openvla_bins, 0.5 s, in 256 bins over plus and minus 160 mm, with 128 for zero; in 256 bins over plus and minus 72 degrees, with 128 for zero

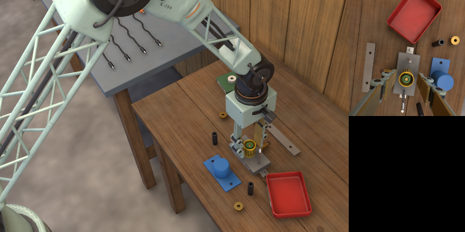R 238 91 1293, 12 64 76, -85 46 -25, 61. Camera 1140, -12 -64 -76

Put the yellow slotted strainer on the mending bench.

128 128 128 128 128 128 45
